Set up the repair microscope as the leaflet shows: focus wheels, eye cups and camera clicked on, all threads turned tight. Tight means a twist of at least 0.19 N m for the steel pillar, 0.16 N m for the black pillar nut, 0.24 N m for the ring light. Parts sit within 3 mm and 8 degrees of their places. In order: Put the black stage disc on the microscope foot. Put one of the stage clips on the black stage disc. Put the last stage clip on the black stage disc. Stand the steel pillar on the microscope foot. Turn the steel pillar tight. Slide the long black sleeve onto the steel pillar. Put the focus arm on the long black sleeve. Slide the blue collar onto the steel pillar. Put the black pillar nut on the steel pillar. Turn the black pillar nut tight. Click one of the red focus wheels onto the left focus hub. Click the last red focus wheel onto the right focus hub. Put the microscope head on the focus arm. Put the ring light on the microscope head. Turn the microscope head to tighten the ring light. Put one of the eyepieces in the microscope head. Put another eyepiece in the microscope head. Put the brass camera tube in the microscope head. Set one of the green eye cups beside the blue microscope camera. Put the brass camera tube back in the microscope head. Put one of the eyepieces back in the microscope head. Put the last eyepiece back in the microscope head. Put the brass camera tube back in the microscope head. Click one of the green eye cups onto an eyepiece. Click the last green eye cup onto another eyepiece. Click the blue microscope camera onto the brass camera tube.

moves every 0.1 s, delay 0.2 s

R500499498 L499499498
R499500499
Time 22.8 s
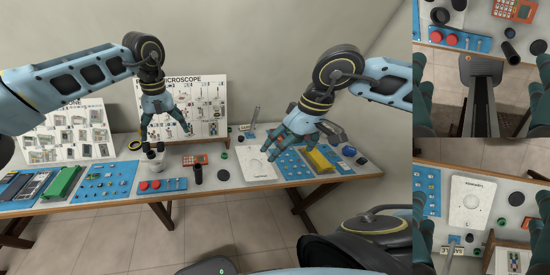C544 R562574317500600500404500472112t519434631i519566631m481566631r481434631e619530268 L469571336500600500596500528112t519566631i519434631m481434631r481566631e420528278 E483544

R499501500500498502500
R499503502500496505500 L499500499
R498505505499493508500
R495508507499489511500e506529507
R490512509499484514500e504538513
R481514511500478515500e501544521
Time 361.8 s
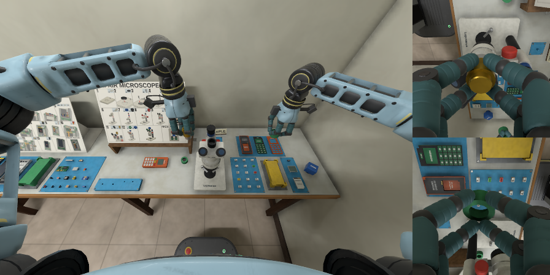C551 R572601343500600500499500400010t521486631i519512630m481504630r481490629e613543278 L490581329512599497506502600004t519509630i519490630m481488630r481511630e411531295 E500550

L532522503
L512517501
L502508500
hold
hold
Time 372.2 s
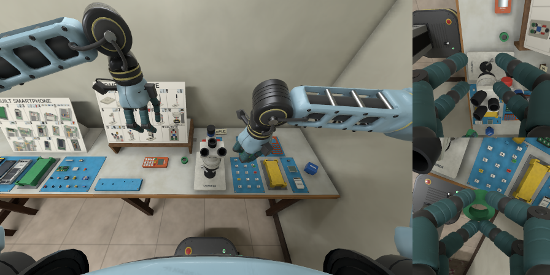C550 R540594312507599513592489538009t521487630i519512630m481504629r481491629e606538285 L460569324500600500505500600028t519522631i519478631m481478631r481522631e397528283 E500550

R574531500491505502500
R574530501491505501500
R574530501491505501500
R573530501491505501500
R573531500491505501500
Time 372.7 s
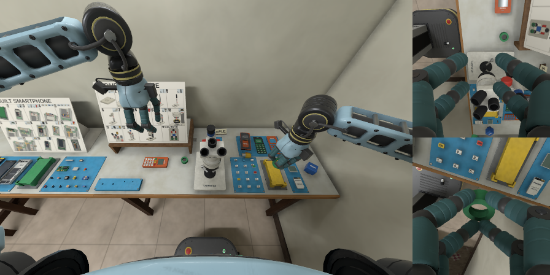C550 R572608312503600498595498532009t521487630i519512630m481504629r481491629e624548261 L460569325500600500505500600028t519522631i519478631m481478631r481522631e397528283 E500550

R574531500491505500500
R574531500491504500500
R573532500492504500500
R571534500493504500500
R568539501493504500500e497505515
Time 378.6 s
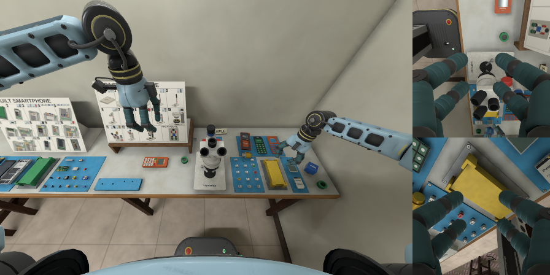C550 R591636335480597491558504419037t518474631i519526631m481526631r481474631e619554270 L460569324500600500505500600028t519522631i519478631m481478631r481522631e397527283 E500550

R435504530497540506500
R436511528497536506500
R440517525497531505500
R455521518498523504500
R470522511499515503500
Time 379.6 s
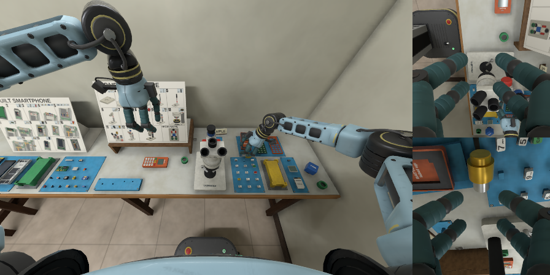C551 R553646353468595505484500401037t518474631i519526631m481526631r481474631e603561288 L460569324500600500505500600028t519522631i519478631m481478631r481522631e397527283 E500550

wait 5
R500502498t500502500i500496499m500496499r500503500
R498506498t500506499i500490498m500490498r500509498
R496512498t500502500i500496499m500496499r500504500
R494516499500499500500t500499501i500502501m500502501r500498501
R494518499i500505501m500505501
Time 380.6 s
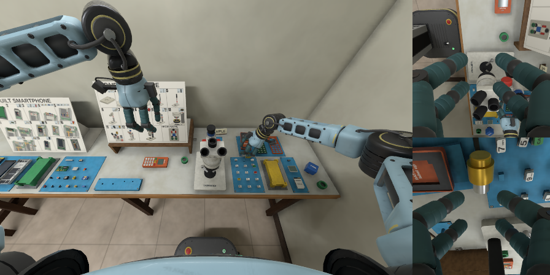C551 R553647353468595505484500401031t518476631i519523631m481523631r481477631e602562288 L460569324500600500505500600028t519522631i519478631m481478631r481522631e397527283 E500550

R494517499
R495513499t500499500
R496509499r500499500
hold
hold
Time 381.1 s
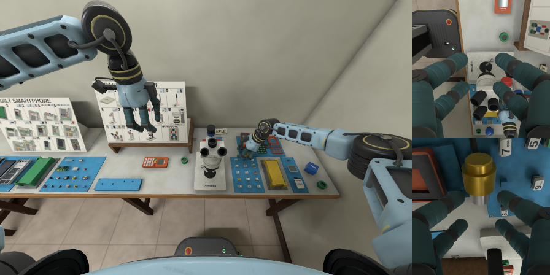C551 R550654353468595505485500401034t518475632i519525631m481525631r481475631e599566290 L460569324500600500505500600028t519522631i519478631m481478631r481522631e397527283 E500550

hold
Rt500506500i500495500m500495500r500506500
hold
Rt500506500i500495500m500495500r500506500
Rt500506500i500495500m500495500r500506500
Rt500506500i500495500m500495500r500506500
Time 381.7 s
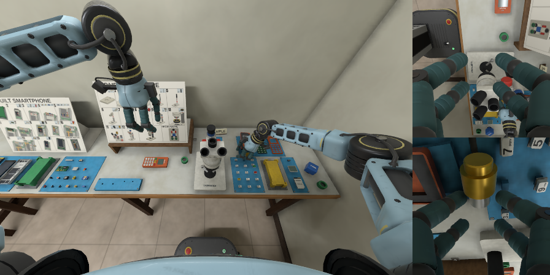C551 R550655353468595505485500401027t518479631i519522631m481522631r481479631e598566290 L460569324500600500505500600028t519522631i519478631m481478631r481522631e397527283 E500550

Rt500504500i500498500m500495500r500506500
Rt500500499i500500499m500495500r500506500
Ri500500499m500495500r500506499
Rm500495500r500506499
Rm500495500r500505500
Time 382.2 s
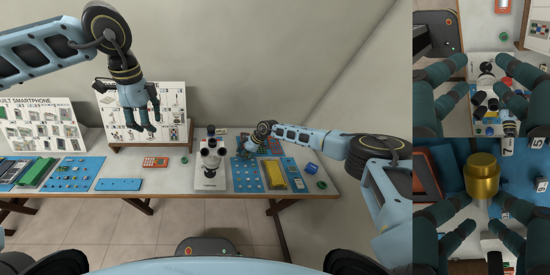C551 R550655353468595505485500401021t518483632i519520632m481515631r481487631e598566290 L460569324500600500505500600028t519522631i519478631m481478631r481522631e397527283 E500550

Rm500495500r500505500
Rm500495500r500504500
Rm500495500
Rt500503499i500495499m500495498r500505498
Rt500509497i500486495m500487493r500513493
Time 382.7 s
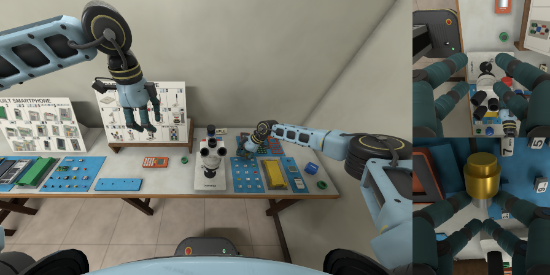C551 R550655353468595505485500401022t518482631i519520631m481508631r481494631e598566290 L460569324500600500505500600028t519522631i519478631m481478631r481522631e397527283 E500550

Rt500514494i500478491m500480488r500521488
Rt500514494i500478491m500480488r500521487 L500499498500500499500
L499497498500500495500
R500497499 L499494497499499489500
R500489499 L497492495498499479500
R500478499501499500500e505487500 L496490494497499470500
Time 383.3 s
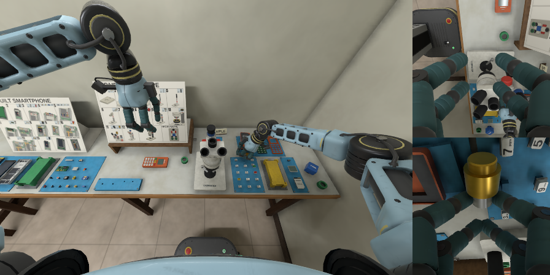C551 R550655353468595505485500401017t518485630i519518630m481506630r481495630e598566290 L460569324502600500505500600028t519522631i519478631m481478631r481522631e397528282 E500550

R499462499503495500500e510478498 L495489494497498464500
R499449498506489499500 L495489494496498462500
R500437498511481497500 L497490493496498462500
R500431498516473496500 L500490493496498464500
R499431497519467495500 L503494494497498471500
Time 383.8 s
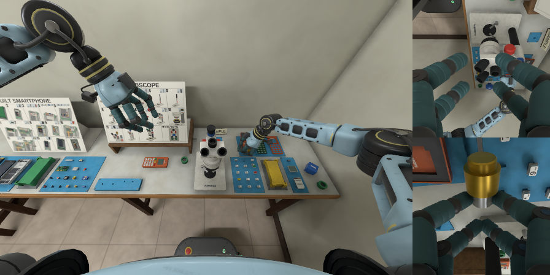C551 R550644353468595507490504401017t518485630i519518630m481506630r481495630e602560289 L460565322544590495504503600028t519522631i519478631m481478631r481522631e385537272 E500550

R498434496520464493500 L506499496497499480500
R495439495520463492500 L505501497498500489500
R491444494520463491500
R486449491520464490500 L501500499
R481453488520464488500e502481495
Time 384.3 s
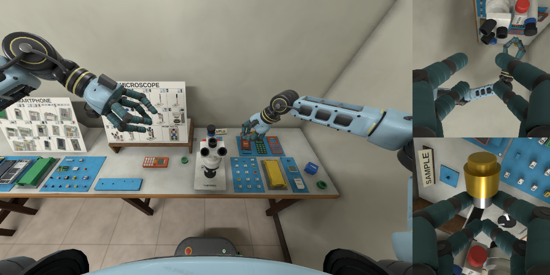C550 R549615353471594518538529412017t518485630i519518630m481506630r481495630e611548282 L462562321575565492504507600028t519522631i519478631m481478631r481522631e379545263 E500550

R476458485520464487500e499481498
R472463482519465486500
R468468480518465486500
R465473478518466485500
R462478477518466484500
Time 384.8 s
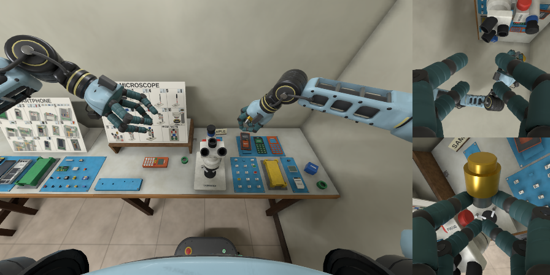C550 R540595348474591532582538457017t518485630i519518630m481506630r481495630e612540280 L462562320576564492505507600028t519522631i519478631m481478631r481522631e379545263 E500550

R460483476518466482500
R458486475518466481500
R456488474517467481500e471479517
R455490473517467480500
R453490472517468479500
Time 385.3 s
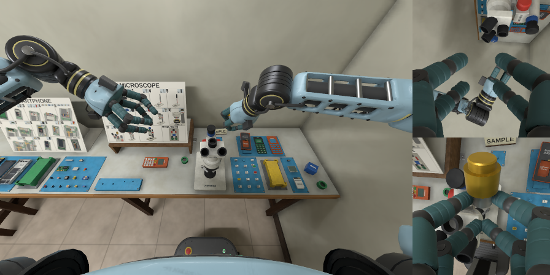C550 R523585339478587544597517515017t518485630i519518630m481506630r481495630e606533284 L462562321576564492504507600028t519522631i519478631m481478631r481522631e379545263 E500550

R450489470517469478500
R448489468516469477500
R445488467515471477500
R445488467513474478500e434474505
R453490472510480483500e443479500
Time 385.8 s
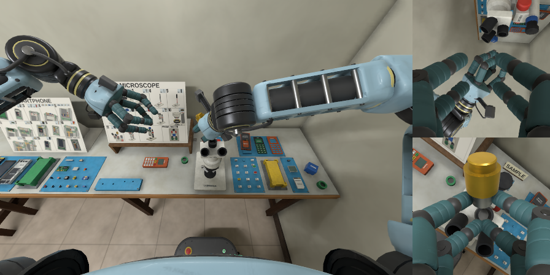C550 R502581327482581556577476559017t518485630i519518630m481506630r481495630e587523292 L462562321576564492504507600028t519522631i519478631m481478631r481522631e379545263 E500550

R466493478507487489500
R482496487503493495500
hold
hold
R501499499
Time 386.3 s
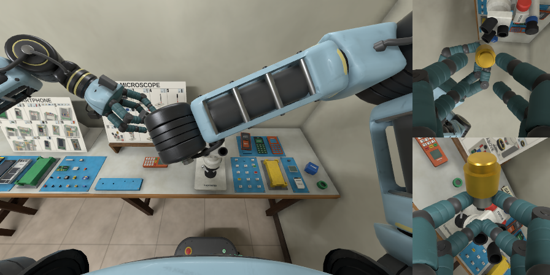C550 R483577317485577563549451572017t518485630i519518630m481506630r481495630e565514294 L463562321576564492504507600028t519522631i519478631m481478631r481522631e380545263 E500550

hold
hold
hold
hold
L502500498
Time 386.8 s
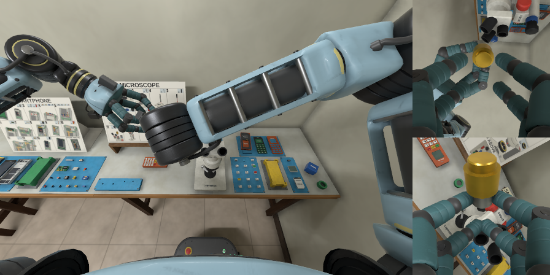C550 R482576316485577562549451572017t518485630i519518630m481506630r481495630e564514294 L462562321576564492504507600028t519522631i519478631m481478631r481522631e380545263 E500550

hold
Rt500512495i500478490
hold
hold
L504501499t500501500i500499500m500499500r500501500
L507505500499501499500
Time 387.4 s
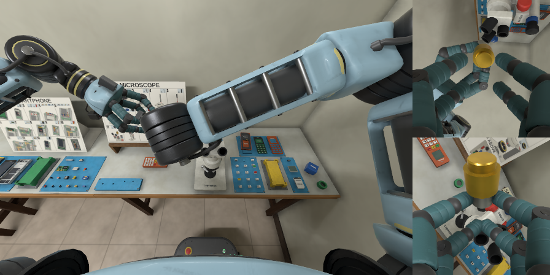C550 R482576316485577562549451572017t518485630i519518630m481506630r481495630e564514294 L462562320576564492504507600028t519522631i519478631m481478631r481522631e380545263 E500550

L514510500499502499500m500499500
L519515500498502499500
L522517498e505500511
L521516497e505499510
L516512497500500499500
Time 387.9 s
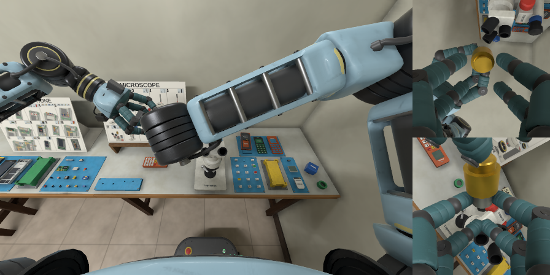C550 R482576316485577562549451572017t518485630i519518630m481506630r481495630e564514294 L466565321577563490506509599030t519523631i519477631m481477631r481523631e381545265 E500550

L511508497
hold
hold
hold
Lt500495500i500506500m500505500r500495500
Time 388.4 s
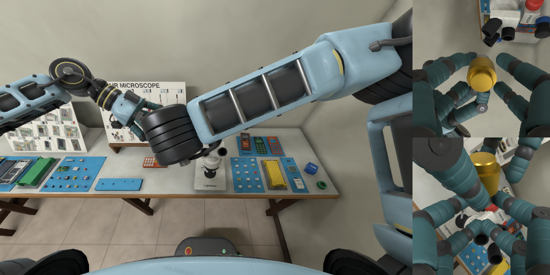C550 R482577316485577562549451572017t518485630i519518630m481506630r481495630e563514294 L472571320577562489507509599030t519523631i519477631m481477631r481523631e382546267 E500550

hold
Lt500495500i500506500m500505500r500495500
Lt500495500i500506500m500505500r500495500
Lt500495500i500506500m500505500r500495500
Lt500495500i500506500m500505500r500495500
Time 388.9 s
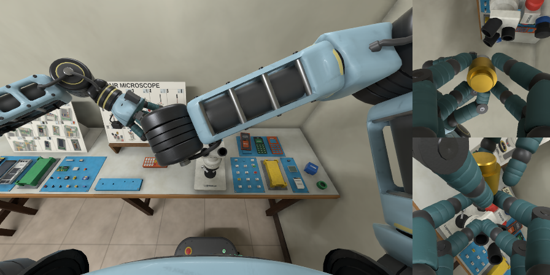C550 R482577316485577562549451572017t518485630i519518630m481506630r481495630e563514294 L472571320577562489507509599019t519518631i519483631m481482631r481518631e382546267 E500550

Lt500495500i500503500m500505500r500495500
Lt499500500i500500499m500505500r500495500
Lt500498499i500505498m500502499r500498499
Lt500495498i500510497m500507497r500493497
Lt500493497i500512496m500509496r500491496
hold
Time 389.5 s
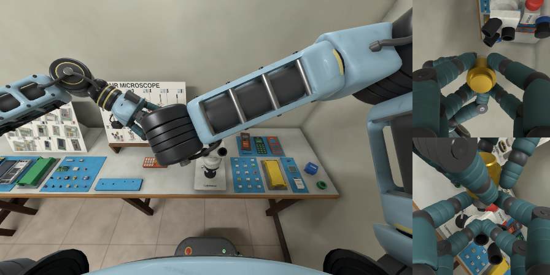C550 R482577316485577562549451572017t518485630i519518630m481506630r481495630e564514294 L472571320577562489507509599011t519513631i519487631m481488632r481513632e382546267 E500550

Li500510496
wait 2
Rt500506498i500488496m500490495r500511495
Rt499500500i500499500m500499500r500499500
Rt500498500i500502500m500502500r500498500
Rt500496500i500504500m500504500r500496500
Rt501490500i500510500m500515500r500485500
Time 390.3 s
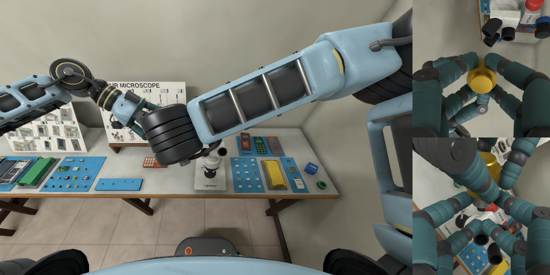C550 R482577316485577562549451572019t518484630i519519631m481507631r481494631e564514294 L472571320577562489507509599005t519511630i519490631m481489631r481512631e382546267 E500550

Rt501490501i500510500m500516500r500483500
Rt500496501i500505500m500513500r500486500
Ri500498500
R502498498t500501500
R502496496
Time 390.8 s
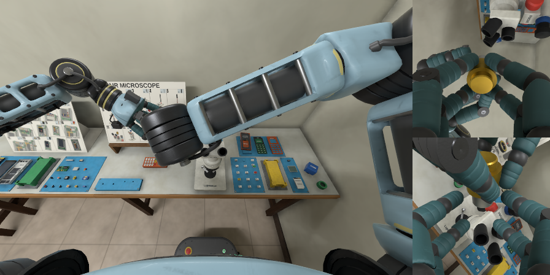C550 R482577316485577562549451572038t518474631i519528631m481523631r481477631e564514294 L472571320577562489507509599005t519511630i519490631m481489631r481512631e382546267 E500550

R503492493m500501500r500499500
R504487489
R505483486
R505481484
R505484485
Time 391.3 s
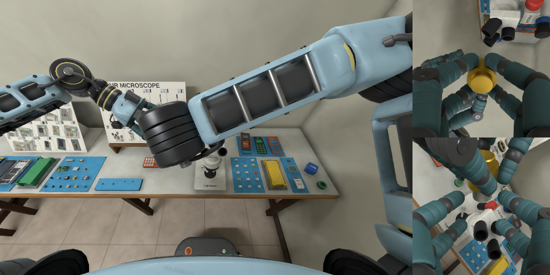C550 R483574314485577562549451572034t519475631i519525631m481525631r481475631e564513293 L472571320577562489507509599005t519511630i519490631m481489631r481512631e382546267 E500550

R503487489
R502492493
R502496496
hold
hold
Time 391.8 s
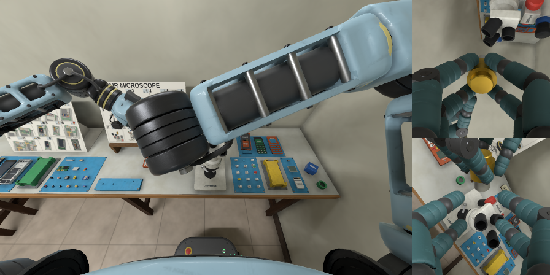C550 R484568309485577562549451572034t519475631i519525631m481525631r481475631e566510291 L472571320577562489507509599005t519511630i519490631m481489631r481512631e382546268 E500550

hold
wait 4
R512502497498500499500 L512501502502501505500
R525505496496500499500 L524503506504502511500
R543509495490500497500 L542505510507504521500
R558512495484500496500 L554508514510505530500
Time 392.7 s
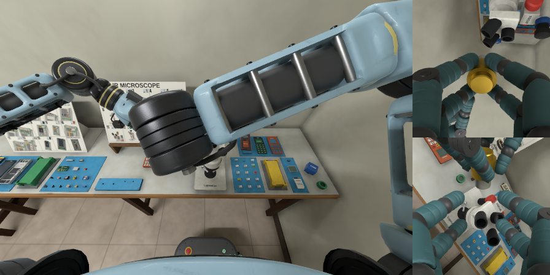C550 R486568309485578561549452573034t519475631i519525631m481525631r481475631e567510291 L474572321575565489507508599005t519511630i519490631m481489631r481512631e383546268 E500550

R569515493478500494500 L560510515512506537500t499494498i500511495m500509496r500489496e569457560
R573516492474500493500 L560512516512507540500t499493497i500513494m500511495r500488495e586454555
R573517491472500493500 L558518515512508541500e599459545
R572517491472501493500 L554524513510508538500r500488495e605472534
R571517491474501493500 L540528509508506529500
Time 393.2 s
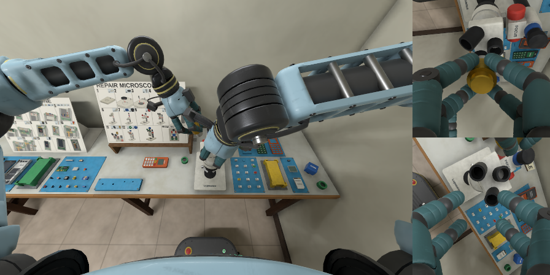C551 R512574305491592537546471584034t519475631i519525631m481525631r481475631e590518288 L496577327535594495515500599004t519511630i519490631m481490630r481511631e405532291 E500550

R567516492477500493500 L524527505505504519500
R553513493483500494500 L509518502503502510500
R537509494489500496500 L501509500
R520505496494500497500 Lt500496499i500509497m500507498r500492497
hold
